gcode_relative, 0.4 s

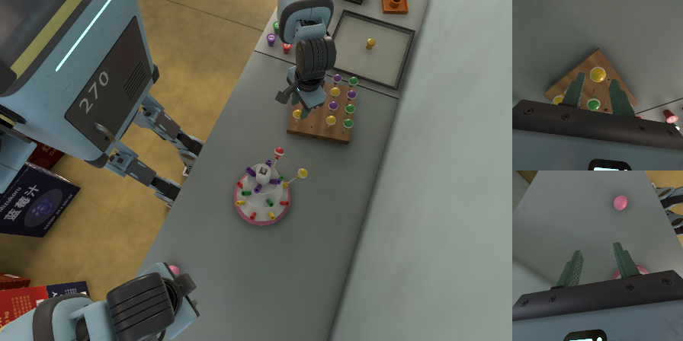R 411 -345 1008, 0 -1 -100, -87 49 0, 50. L 486 199 924, -1 -1 -100, -75 66 0, 40. Base. Camera 532 -232 1609, -13 29 -95, 93 37 -1

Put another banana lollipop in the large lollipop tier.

T2 G91 G1 X-0.3 Y0.4 Z-21.1 A-0.2 B-0.3 C-0.5 S40.4
